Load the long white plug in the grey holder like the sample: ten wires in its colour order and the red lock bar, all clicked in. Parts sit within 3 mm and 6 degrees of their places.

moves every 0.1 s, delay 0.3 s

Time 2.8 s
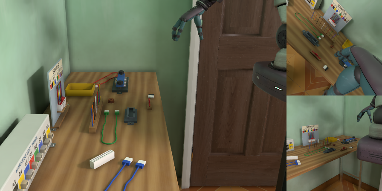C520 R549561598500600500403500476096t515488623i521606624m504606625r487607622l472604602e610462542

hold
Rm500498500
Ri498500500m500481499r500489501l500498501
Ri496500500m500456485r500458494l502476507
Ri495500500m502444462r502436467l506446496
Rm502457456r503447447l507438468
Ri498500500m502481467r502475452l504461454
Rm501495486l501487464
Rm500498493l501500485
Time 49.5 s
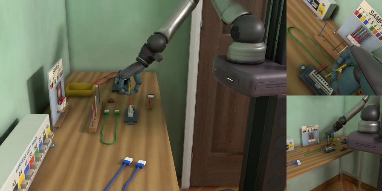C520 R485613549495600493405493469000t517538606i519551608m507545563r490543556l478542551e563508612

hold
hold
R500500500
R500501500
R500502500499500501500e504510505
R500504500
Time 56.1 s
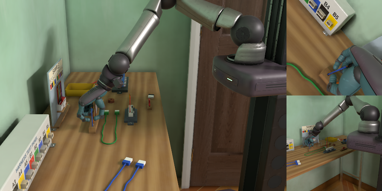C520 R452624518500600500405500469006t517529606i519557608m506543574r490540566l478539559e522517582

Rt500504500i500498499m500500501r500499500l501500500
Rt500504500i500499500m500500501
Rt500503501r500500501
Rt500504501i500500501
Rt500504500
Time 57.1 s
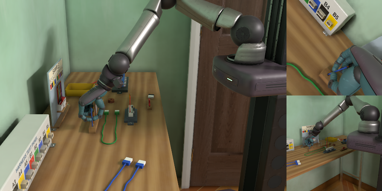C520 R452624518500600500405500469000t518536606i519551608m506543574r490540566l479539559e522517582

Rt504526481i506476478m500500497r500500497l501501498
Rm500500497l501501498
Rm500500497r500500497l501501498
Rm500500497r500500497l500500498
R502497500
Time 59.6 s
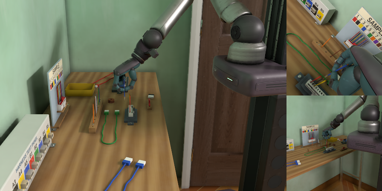C520 R483608549495600493406493468000t517538606i519551608m506545562r490542556l478542551e563503609

hold
R501502498
hold
hold
hold
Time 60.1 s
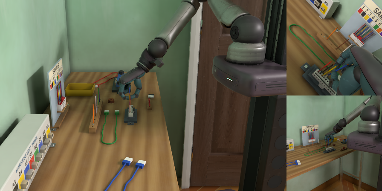C520 R485616549495600493406493468000t517538606i519551608m506545562r490542556l478542551e563513614

R502501499501499502500
R503502499502500503500
R503503499502500503500
R501504500
R501505500
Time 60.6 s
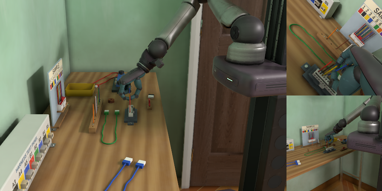C520 R486616549494600493406492468000t517538606i519551608m506545562r490542556l478542551e564515616

R500506500
R501505500
hold
hold
hold
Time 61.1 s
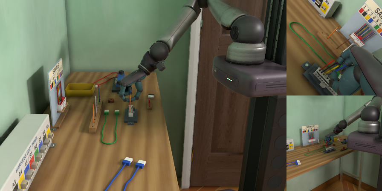C520 R486618549492600495406491468000t517538606i519551608m506545562r490542556l478542551e564519617

hold
R501503499
R501507499
R501509499
R500509499
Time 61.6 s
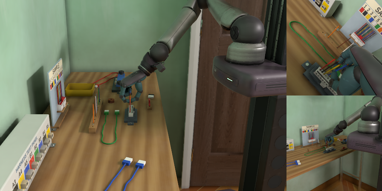C520 R486619549492600495406491468000t517538606i519551608m506545562r490542556l478542551e564520617

R500509500
R501509500t505525481i507475475r500501500
R501508500
R501509500
hold
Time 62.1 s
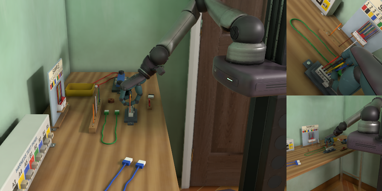C520 R486622549492600494406490468000t517538606i519551608m506545562r490543556l478542551e564524618

Rt505524483i507475476
hold
Rt504525481i506475479
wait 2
R501504500t502514492i503486491
R501501500t500499500i500499500
Rt500498500i500502500
R501500500t500499500i500501500
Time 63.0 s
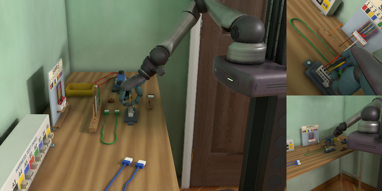C520 R486622549492599494406490468000t517538605i519552607m506545562r490543556l478542551e564524618

R500493502t500498500i500503500e503494500
R499484505t500496500i499504500
R499471505t500487501i498515500m500499505r500498503l500498504
R498461503t500490503i498513500m500498507r500498506l500499503
R487458500501500499500t500495501m500498508r500499504l501498506
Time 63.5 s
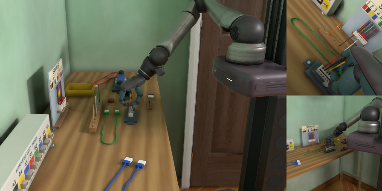C520 R485621550492600495406491468000t517535605i519554607m506545562r490543556l478542551e564522618

R473462497502500498500m500500506r500500502l500500503e476435456
R455475494502500497500t500501499m500500505r500500502l500500503e457443444
R445487492502501496500l500500502e445453434
R447495492502501497500r500500502e444463430
R454498494502501498500r500500502e447463419
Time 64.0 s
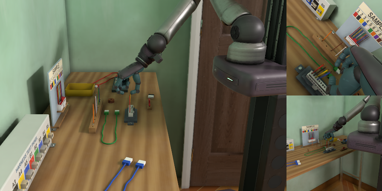C520 R479607551494600496406493467013t517527607i517567607m506543572r490541561l478540556e559500605

R461498496r500500502l501500501e454469411
R464498496502500499500r500500502e460479416
R464508496e463499438
R466522497502500499500r500499501l500499501e463518462
R476536498r500499501e469533496
